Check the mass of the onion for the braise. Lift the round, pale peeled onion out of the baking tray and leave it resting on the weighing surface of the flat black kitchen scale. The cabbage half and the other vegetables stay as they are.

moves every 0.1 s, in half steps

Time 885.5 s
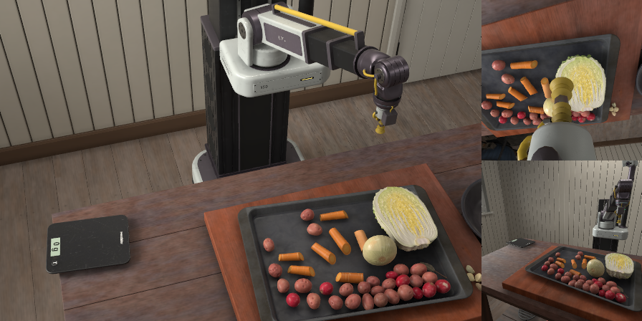C545 R592806577500600500596500527040e582766598

hold
R500502491
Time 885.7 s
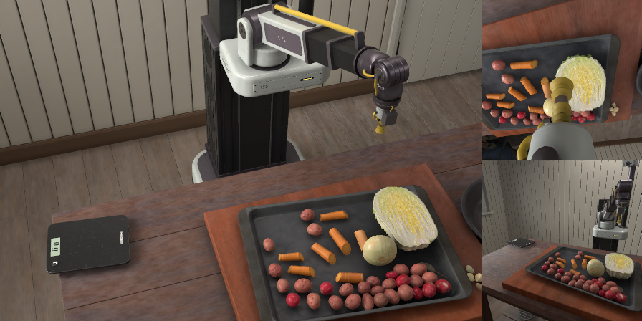C545 R592806577500600500596500527040e582766598

R499504477
R499510453
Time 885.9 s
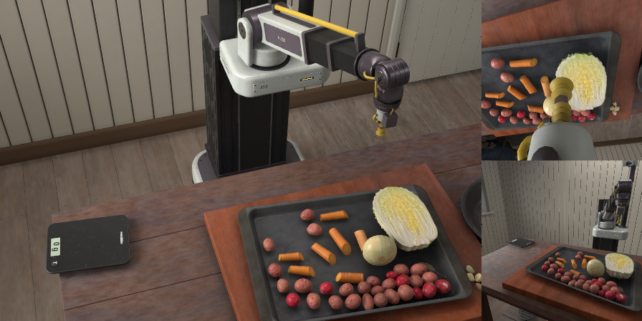C545 R592806575500600500596500527040e582767596

R500516431
R500522410
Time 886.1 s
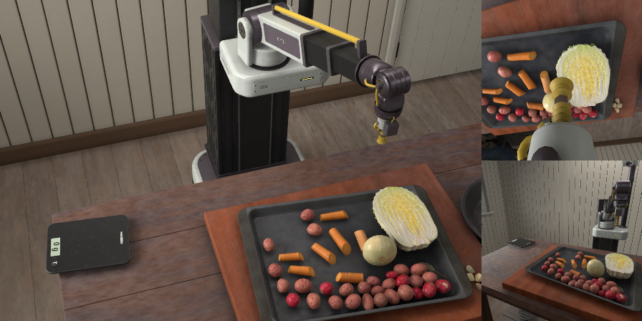C545 R592808567500600500596500527040e582768590

R501526395
R499530387
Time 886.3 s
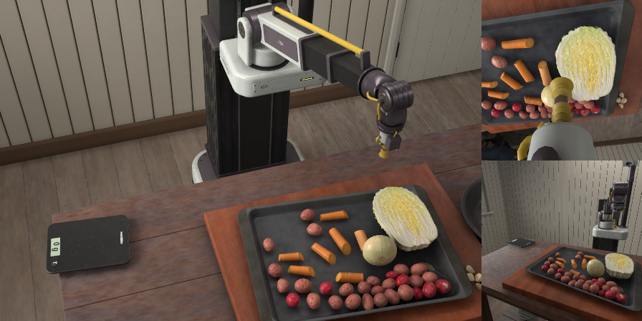C545 R593811556500600500596500527040e583769581

R498534384
R500536385
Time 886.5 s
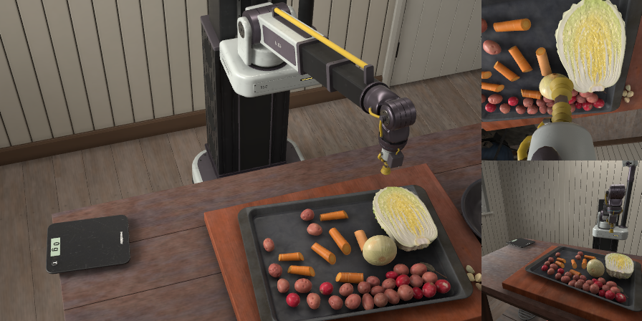C545 R593813547500600500596500527040e584772570

R499538387
R499540396
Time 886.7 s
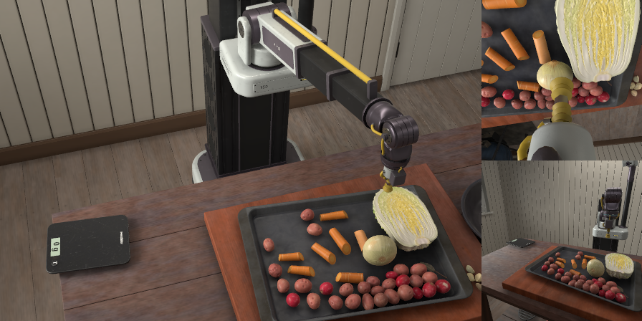C545 R593818533500600500596500527040e584775559

R500540410
R499536428
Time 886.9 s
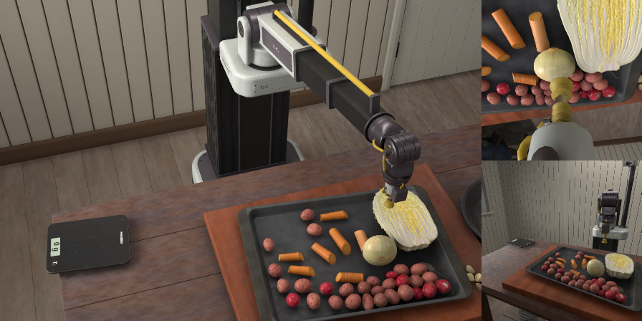C545 R593821527500600500596500527040e584778550

R499532444
R501524462
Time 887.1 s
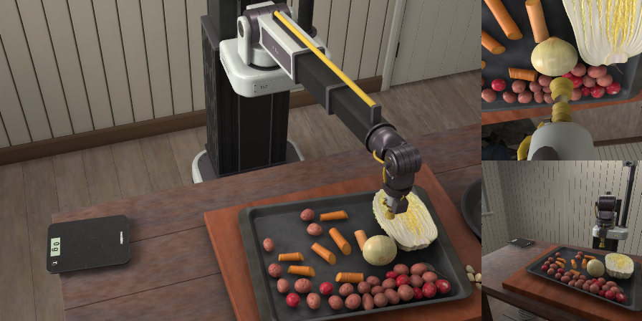C545 R593825520500600500596500527040e584781544

R500516475
R501510487
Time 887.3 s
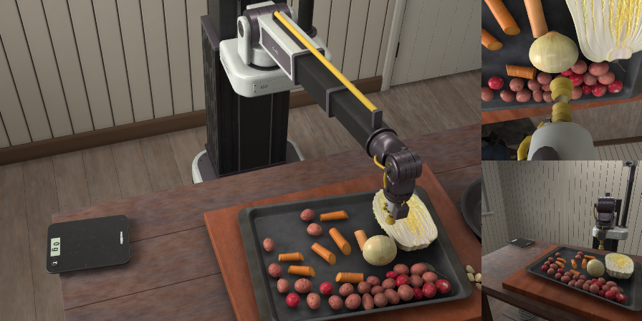C545 R593826518500600500596500527040e585783541

hold
R501500498
hold
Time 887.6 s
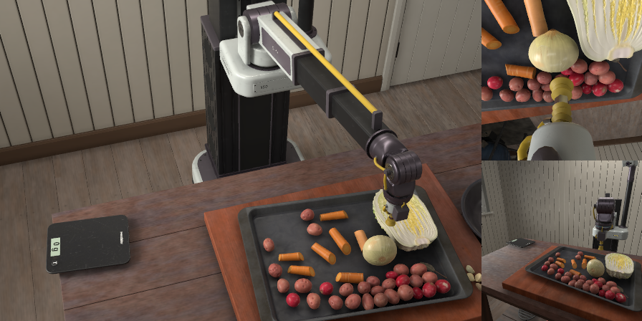C545 R593827517500600500596500527040e585783540

hold
R492514498
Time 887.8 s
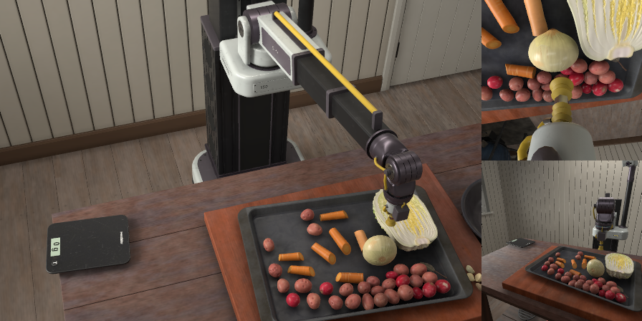C545 R593827517500600500596500527040e585783540

R485528494
R482546492
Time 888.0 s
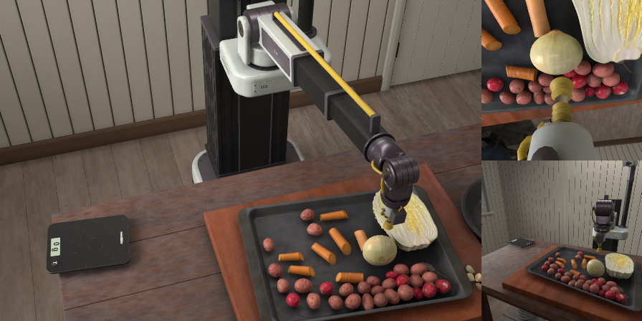C545 R592830516500600500596500527040e584786540

R485554494500500500460
R490552497
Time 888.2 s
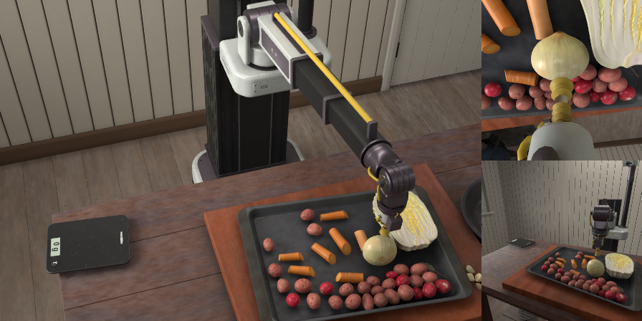C545 R590835516500600500596500527040e582790539

R497542498
R500528500
